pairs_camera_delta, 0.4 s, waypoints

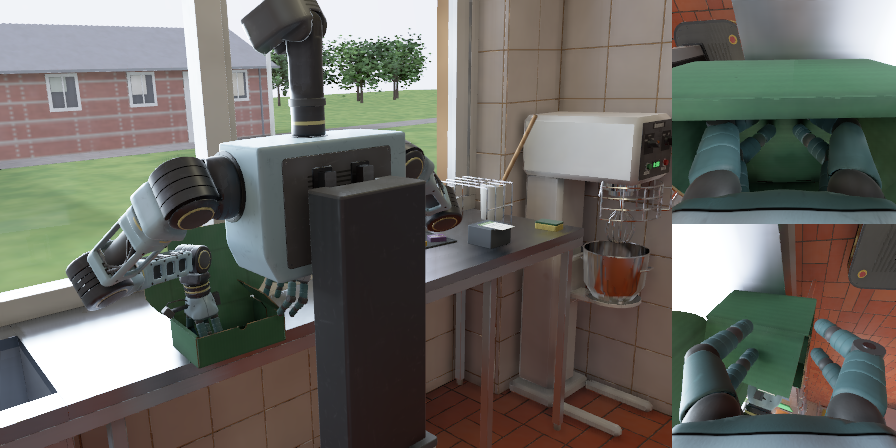R -140 193 1476, -44 86 25, 52 47 -71, 63, tips 19 -40 131, 19 40 131, -19 40 131, -19 -39 131. L -312 291 1436, 9 95 29, -58 -18 79, 8, tips 19 13 128, 19 -12 128, -19 -17 130, -19 18 131. Base. Camera 1553, -4 -97 -24

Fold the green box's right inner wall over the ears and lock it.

R: position x=-7 y=+30 z=+6 rotation rx=-3.2 ry=+1.0 rz=-11.8 grip=+1 index index_x=+0 index_y=+1 index_z=+0 middle middle_x=+0 middle_y=+0 middle_z=+0 ring ring_x=+0 ring_y=+0 ring_z=+1 | L: position x=+1 y=+10 z=+0 rotation rx=-0.2 ry=+0.2 rz=-1.0 grip=+13 thumb thumb_x=+0 thumb_y=+6 thumb_z=+3 index index_x=+0 index_y=-7 index_z=+3 middle middle_x=+0 middle_y=-1 middle_z=+0 ring ring_x=+0 ring_y=+0 ring_z=+0 | base forward=+0 left=+0 turn_left=+0.0
